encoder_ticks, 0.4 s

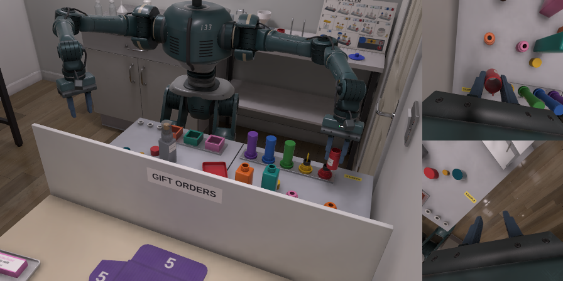R joints 108 41 -106 79 -76 89 -15, 540 -258 171, 0 0 -100, 78 -63 0, 45. L joints 105 65 -109 56 -77 77 -23, 531 564 134, 21 -4 -98, -21 -98 -1, 31. Torso joints 395. Base. Camera 1509 394 795, -81 -18 -56, -23 97 3
3274,2516,846,2947,1180,3061,1876,45,3238,2784,805,2685,1168,2927,1791,31,395,0,0,2048

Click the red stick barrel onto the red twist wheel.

3274,2516,846,2948,1179,3060,1876,45,3241,2790,851,2644,1205,3025,1401,21,395,0,0,2048
